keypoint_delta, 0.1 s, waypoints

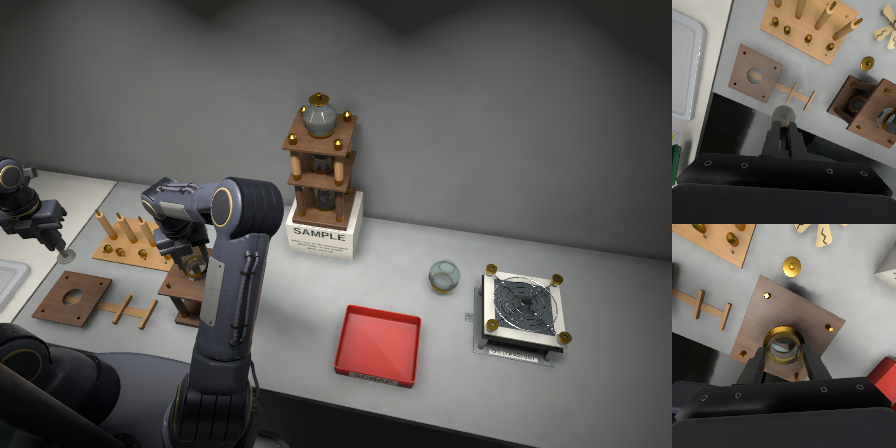R -371 871 622, 0 100 0, 94 0 34, 51. L -656 775 602, 0 100 0, 99 0 13, 11. Base. Camera 1887, -2 77 64, 100 2 0

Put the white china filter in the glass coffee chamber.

R500510500509501504490501498 L499500501490501497512501500 B500500500
